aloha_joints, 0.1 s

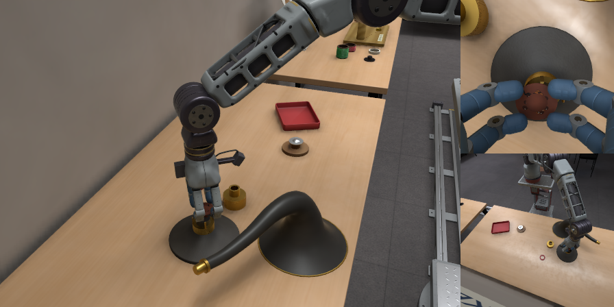R joints -38 73 51 0 56 -88, 796 462 75, 0 -1 -100, -59 81 -1, 22, tips 18 -20 131, 18 18 130, -18 17 130, -18 -18 130. Torso joints 534. Camera 478 1095 677, 31 -78 -54, -93 -36 -2
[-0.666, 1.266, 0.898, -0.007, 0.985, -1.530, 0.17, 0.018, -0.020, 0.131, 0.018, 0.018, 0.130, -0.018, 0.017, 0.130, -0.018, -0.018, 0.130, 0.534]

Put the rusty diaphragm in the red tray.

[-0.626, 1.181, 1.074, -0.007, 0.893, -1.569, 0.05, 0.018, -0.016, 0.129, 0.018, 0.012, 0.128, -0.018, 0.011, 0.128, -0.018, -0.011, 0.128, 0.534]
